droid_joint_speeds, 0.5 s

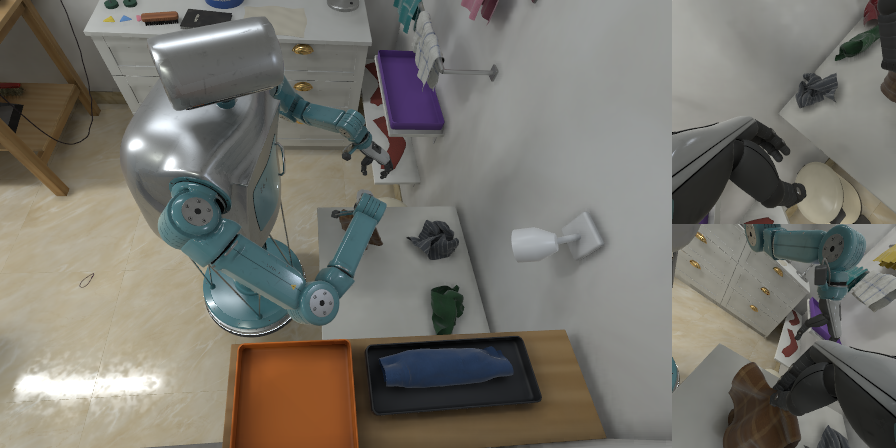R joints 65 17 -79 97 69 -58 -17, 399 67 150, 0 0 -100, 0 100 0, 0, tips 15 38 125, 18 51 125, 4 49 125. L joints 7 33 -15 129 13 -83 34, 427 256 133, 0 0 -100, -100 -6 0, 45, tips 15 -17 124, 21 -77 126, 4 -77 125. Torso joints 295. Base. Camera 357 -536 1079, -2 51 -86, 98 17 8

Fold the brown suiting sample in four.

[-0.05, 0.00, 0.01, 0.28, -0.59, -0.12, 0.94, 1.00, 0.000, 0.000, 0.000, 0.000, 0.000, 0.000, 0.000, 0.000, 0.000, 0.01, 0.00, 0.00, 0.01, 0.01, -0.01, 0.00, 0.53, 0.000, 0.000, 0.000, 0.000, 0.000, 0.000, 0.000, 0.000, 0.000, -0.003, 0.000, 0.000, 0.000]
